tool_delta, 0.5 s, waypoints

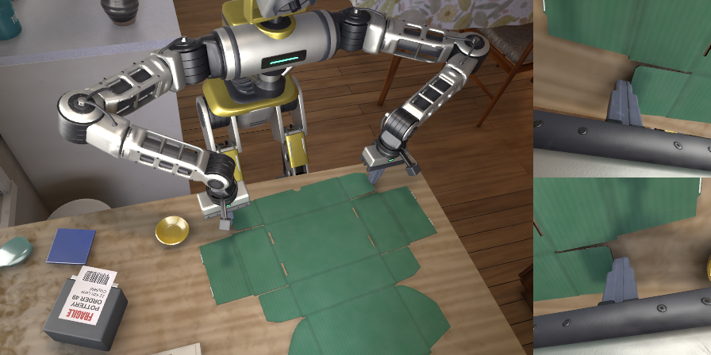R -41 936 552, 8 100 3, -94 8 -34, 0. L 343 937 697, -7 100 -3, -93 -8 -35, 0. Base. Camera 952, 5 81 59, 100 -6 0

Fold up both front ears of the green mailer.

R500465462524500500500 L500535461475499500500 B500500500
